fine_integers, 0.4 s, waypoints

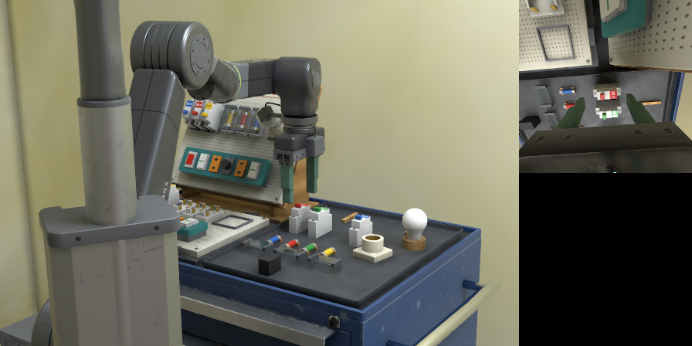R 444 -477 83, 0 1 -100, 54 -84 -1, 72. Base. Camera -986 140 547, 90 -34 -26, -36 -93 -2
44428,-47667,8307,-30072,-8861,8,7198,0,0,0

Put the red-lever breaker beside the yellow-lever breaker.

44571,-47850,2944,-30113,-8866,6,7198,-13,19,0
